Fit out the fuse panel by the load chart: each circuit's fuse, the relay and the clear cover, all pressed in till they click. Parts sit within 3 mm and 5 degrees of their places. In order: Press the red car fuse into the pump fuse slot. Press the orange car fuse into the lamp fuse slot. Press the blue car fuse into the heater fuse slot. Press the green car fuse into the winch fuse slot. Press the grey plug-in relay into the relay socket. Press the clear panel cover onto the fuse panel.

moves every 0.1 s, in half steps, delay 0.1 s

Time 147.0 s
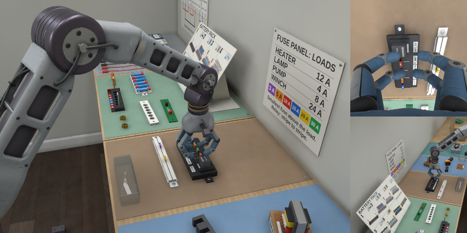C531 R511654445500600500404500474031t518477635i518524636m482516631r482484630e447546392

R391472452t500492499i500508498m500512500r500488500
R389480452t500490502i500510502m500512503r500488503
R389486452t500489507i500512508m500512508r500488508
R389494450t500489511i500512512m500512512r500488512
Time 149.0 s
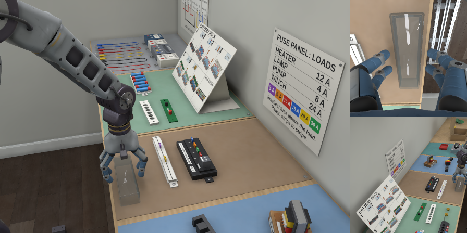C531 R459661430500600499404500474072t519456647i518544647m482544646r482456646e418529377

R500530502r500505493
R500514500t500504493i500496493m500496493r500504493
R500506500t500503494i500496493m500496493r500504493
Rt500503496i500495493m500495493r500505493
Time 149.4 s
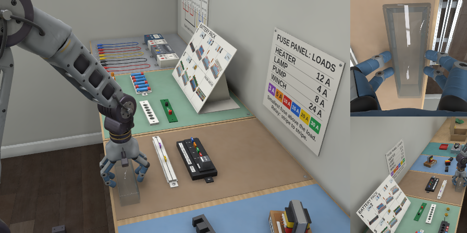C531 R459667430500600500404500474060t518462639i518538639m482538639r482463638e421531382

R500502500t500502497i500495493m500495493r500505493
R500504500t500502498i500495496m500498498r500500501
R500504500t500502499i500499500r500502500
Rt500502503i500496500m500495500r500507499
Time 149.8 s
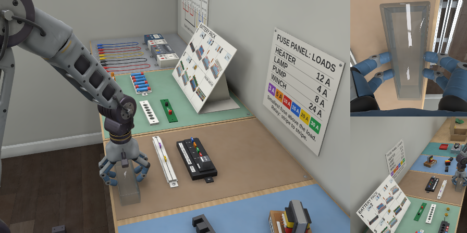C531 R459668430500600500404500474053t518464635i518533632m482534632r482464634e422532383

Rt500506503i500491499m500490498r500513496
Rt500508501i500487497m500486496r500514495
R500500500
Rm500488497
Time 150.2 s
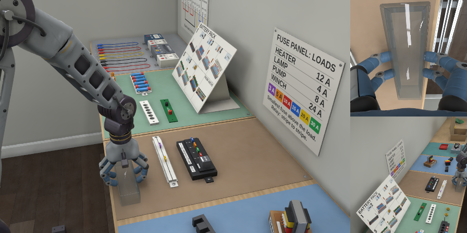C531 R459668430500600499404500474051t519466638i518533633m482533633r482466633e422532383

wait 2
R504494501
R513486506
R532474516
R550466525
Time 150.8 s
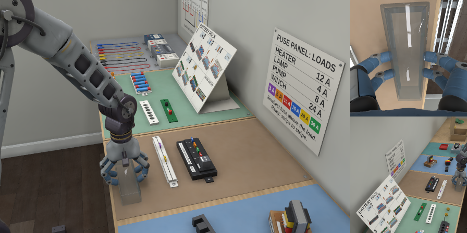C531 R460667431500600500404500474051t518465638i518532633m482533633r482466633e422532383

R569460535
R580458541
R588460544
R590462544
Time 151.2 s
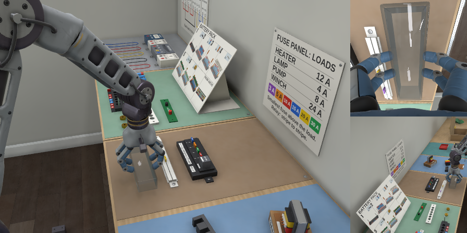C531 R473659437500600500404500474051t518465638i518532633m482533633r482466633e426533384

R590470544t500508498i500489498r500513496
R590478544
R591490547
R593496547
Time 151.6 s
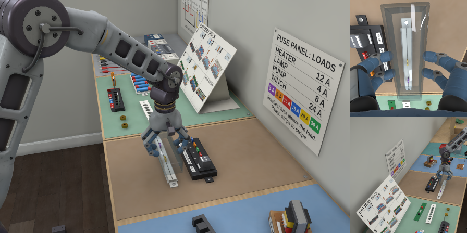C531 R492652447499600499404499474051t518466638i518533633m482533633r482466633e435539390

R589500546
R582502541
R561502531
R539504519
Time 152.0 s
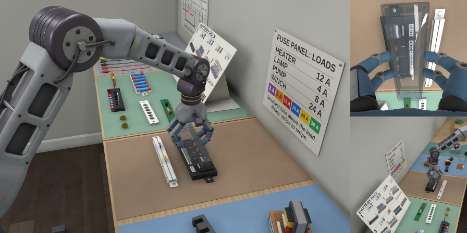C531 R510652456499600499404499474051t518466638i518533634m482533633r482466633e447550398

R519506509
R508514503
R500520500500502498500
R498526500
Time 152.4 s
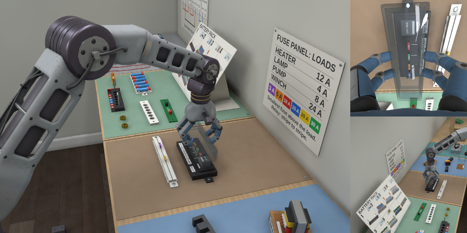C531 R516654459500600500404500474051t518466638i518533634m482533633r482466633e451554400

R498524500m500489498
R500516500
R500508500
hold
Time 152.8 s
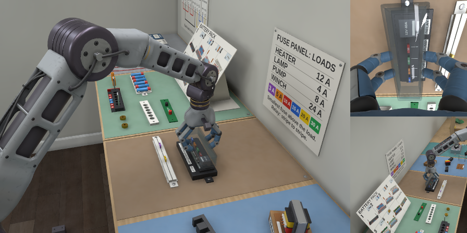C531 R515658459500600500403500474051t518466638i518533634m482533633r482466633e452555401

hold
hold
R500502500
R500504500
R498506502
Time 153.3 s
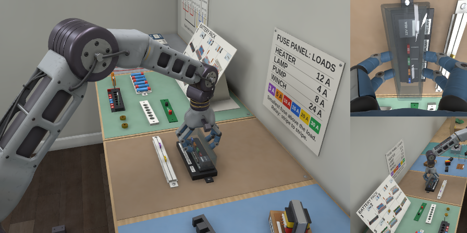C531 R515659459500600500403500475051t518466638i518533634m482533633r482466633e452555401

R498508502
R500510500
R500512500
R500510500
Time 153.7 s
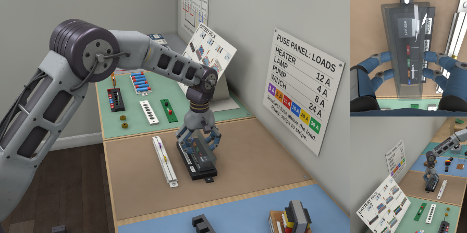C531 R515661459500600500403500475051t518466638i518533634m482533633r482466633e452556402

R500510500
hold
hold
hold
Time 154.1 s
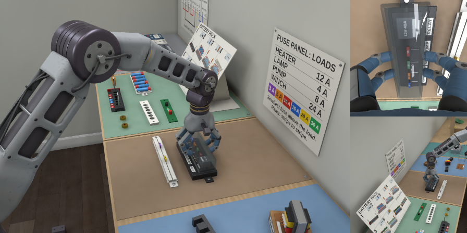C531 R515663459500600499403500475051t518466638i518533634m482533633r482466633e453556402

R499500504502500500500
R499500506
R499500506
R499502508
R497506506
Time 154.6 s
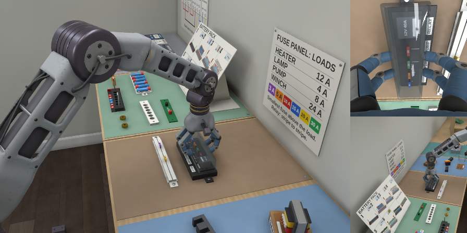C531 R515663459500600500403500475051t519466638i518533634m482533634r482466633e453556402

R497512506
R497520504
R497526504
R498530502t500506500i500488497m500488497
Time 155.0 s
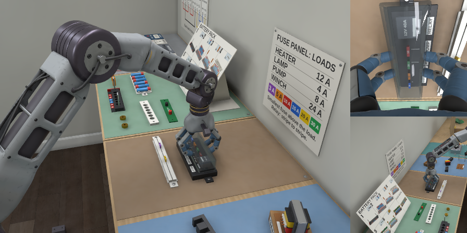C531 R515663459501600500403501475050t519466637i518533633m482533633r482466633e453557402

R498534502
R497532504
hold
hold
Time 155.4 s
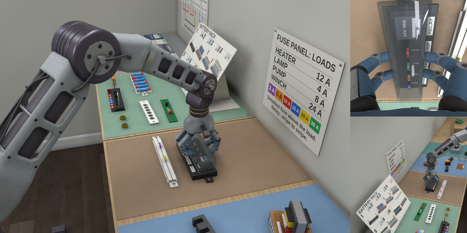C531 R515664459501600501403501475050t519465638i518532631m482532631r482466631e453557402

R498518502
R500508502
R500500502
R500492502
R500492502
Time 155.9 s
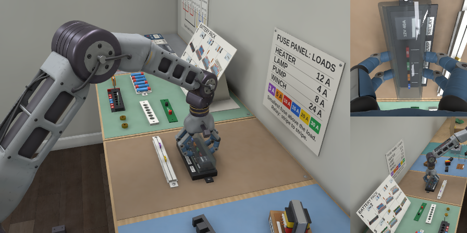C531 R515664459500600500403500475051t519465639i518532632m482533632r482466632e453557402

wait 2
Rt500504499i500494499m500494499r500507499
R500496502t500500499i500499500m500499500r500501500
Rt500499501i500500501m500500501r500500501
Rt500499501i500501501m500501501r500499501
Rt500499502i500501502m500501502r500499502
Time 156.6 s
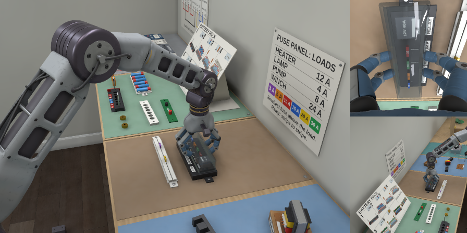C531 R515663459500600500403500475054t519463640i518533634m482534634r482464634e453556402

Rt500499502i500501503m500501503r500499503
Rt500495506i500504508m500504508r500496508
Rt500493507i500508511m500508511r500493511
Rt500491505i500511509m500511509r500491509
